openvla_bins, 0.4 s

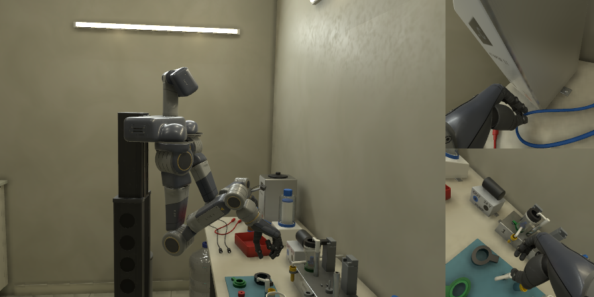R 148 359 1230, -2 99 10, 98 -1 21, 23, tips 15 28 124, 24 66 126, 7 66 125, -10 40 66, -21 40 59. L 181 373 1991, 18 98 5, -26 10 -96, 1, tips 16 -37 126, 25 -53 126, 8 -52 127, -10 -40 59, -21 -39 53. Base. Camera 622, 2 -99 -10

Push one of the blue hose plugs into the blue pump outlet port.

128 128 128 128 128 128 61 128 128 128 128 128 128 128 128 128 128 128 128 128 128 128 112 129 140 127 135 128 0 128 128 128 128 128 128 128 128 128 128 128 128 128 127 127 128 128 128
